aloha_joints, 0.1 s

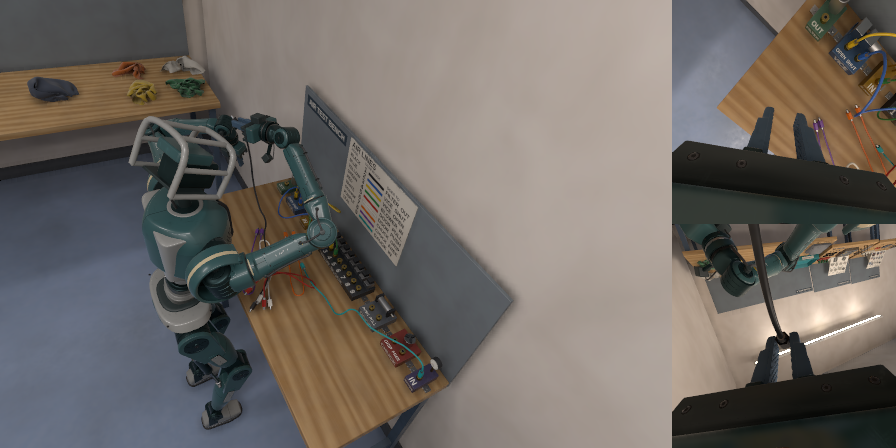R joints 107 11 -57 93 137 -49 161, 265 165 610, -37 90 -21, -93 -37 3, 16. L joints 131 91 -107 133 -90 103 -112, 333 382 284, 25 14 -96, 47 -88 -1, 27. Torso joints 466. Base. Camera -140 -937 1344, 44 56 -70, 85 -51 13
[2.281, 1.581, -1.861, 2.313, -1.566, 1.790, -1.949, 0.24, 1.876, 0.189, -0.999, 1.620, 2.385, -0.852, 2.814, 0.14, 0.466, 0.000, 0.000, 0.000]

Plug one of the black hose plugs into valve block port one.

[2.281, 1.582, -1.861, 2.313, -1.565, 1.790, -1.949, 0.24, 1.935, 0.138, -0.954, 1.507, 2.400, -0.869, 2.822, 0.00, 0.466, 0.000, 0.000, 0.000]
